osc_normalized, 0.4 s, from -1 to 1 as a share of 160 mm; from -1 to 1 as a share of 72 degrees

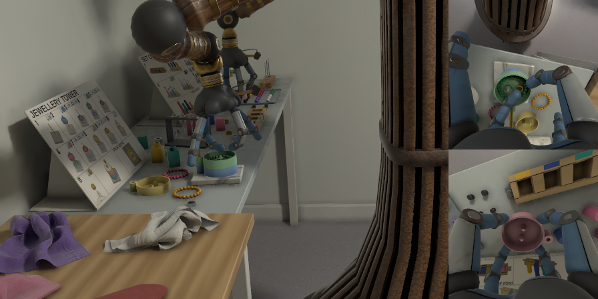R 466 -674 89, 0 0 -100, 90 44 0, 84, tips 0 -54 178, 52 -1 178, 0 49 178, -51 -1 178. L 406 49 84, -14 10 -99, -80 57 17, 22, tips 0 22 162, 131 0 169, 0 -20 163, -132 0 168. Base. Camera 174 1620 566, 14 -95 -29, -99 -12 -9

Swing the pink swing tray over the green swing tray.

[-0.033, 0.664, 0.103, -0.001, -0.002, -0.129, 0.30, 0.000, 0.000, 0.000, 0.000, 0.000, 0.000, 0.000, 0.000, 0.000, 0.000, 0.000, 0.000, -0.086, 0.360, 0.253, -0.021, -0.024, -0.237, 0.49, 0.000, 0.045, 0.012, 0.055, 0.000, -0.042, 0.000, -0.052, 0.011, -0.046, 0.000, -0.035, 0.000, 0.000, 0.000]
